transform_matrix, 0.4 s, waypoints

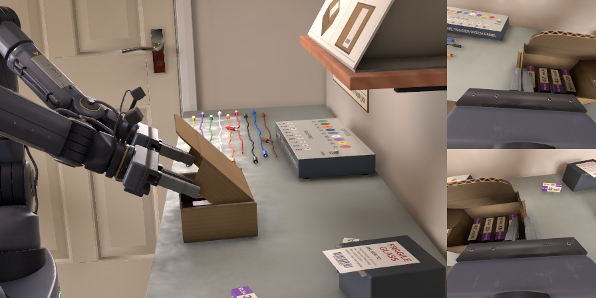R 465 -99 99, 90 0 -44, -1 -100 -2, 14. L 463 92 100, 90 2 -44, 4 -100 2, 2. Base. Camera 449 -1258 483, 6 96 -26, 100 -8 -5
right matrix: 0.442 -0.009 0.897 0.465 -0.026 -1.000 0.003 -0.099 0.896 -0.025 -0.442 0.099; gripper: 0.014
left matrix: 0.441 0.036 0.897 0.463 0.035 -0.999 0.023 0.092 0.897 0.021 -0.442 0.100; gripper: 0.002
base: 0.000 0.000 0.000

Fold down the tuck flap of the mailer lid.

right matrix: 0.503 0.111 0.857 0.440 0.104 -0.992 0.067 -0.108 0.858 0.055 -0.511 0.123
left matrix: 0.436 0.038 0.899 0.463 0.039 -0.999 0.023 0.092 0.899 0.024 -0.437 0.101; gripper: 0.000
